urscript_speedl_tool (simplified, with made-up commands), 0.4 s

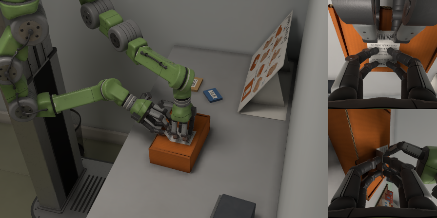R -34 1147 1247, 82 47 -32, 43 -88 -17, 1, tips 18 -10 147, 18 7 146, -18 7 146, -18 -10 147. L 22 1162 1222, 1 100 -1, 36 0 93, 17, tips 19 17 146, 18 -16 146, -18 -16 146, -18 17 146. Base. Camera 1253, -3 65 76, 100 4 0

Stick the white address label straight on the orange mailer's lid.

right: speedl(in_tool([0.000, 0.008, -0.001, 0.00, 0.00, 0.00]), a=5)
right: rq_move(219)
right: set_thumb([0.000, -0.031, -0.001])
right: set_index([0.000, 0.028, 0.000])
right: set_middle([0.000, 0.026, 0.000])
right: set_ring([0.000, -0.029, 0.000])
left: speedl(in_tool([0.001, 0.002, 0.002, 0.00, 0.00, 0.00]), a=5)
left: rq_move(212)
left: set_thumb([0.000, 0.000, 0.000])
left: set_index([0.000, -0.003, 0.001])
left: set_middle([0.000, -0.002, 0.003])
left: set_ring([0.000, 0.000, 0.000])
set_base([0.000, 0.000, 0.000])
